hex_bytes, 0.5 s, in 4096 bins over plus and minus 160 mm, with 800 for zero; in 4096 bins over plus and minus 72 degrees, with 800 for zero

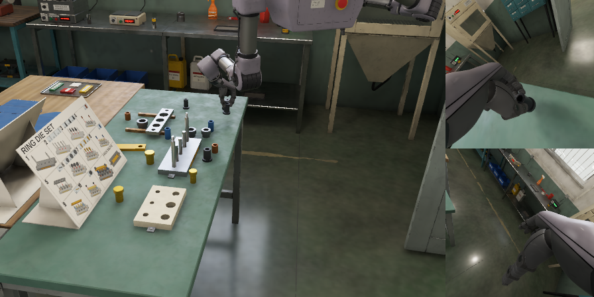R 551 492 2088, 0 100 0, -35 0 94, 96, tips 15 -12 123, 26 105 124, 5 106 125, -16 106 122, -40 102 103. L 34 785 1851, 0 100 0, -78 0 -63, 18, tips 14 -29 124, 22 -62 126, 5 -62 125, -11 -40 61, -27 -38 55. Base. Camera 869, 1 48 88, 100 -2 0

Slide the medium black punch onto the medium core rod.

8008008008008008000008008008008008008008008008008008008008008008008EBA3A5B28007F95E1F948127BF7DA80082A7EA8008267E87FF7EF7DC7FF7F07E1800800800
